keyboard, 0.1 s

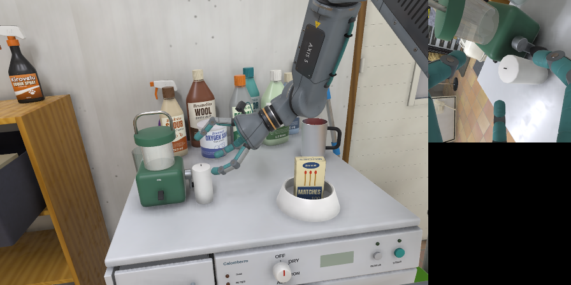R -26 265 610, -86 50 6, 50 87 -3, 90, tips 0 -53 146, 46 26 147, -46 26 146. Camera 1229, -3 36 93, 100 8 0

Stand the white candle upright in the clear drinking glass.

> a6 f3 x2 thumb 0 3 0 index -2 -1 0 middle 3 -2 0
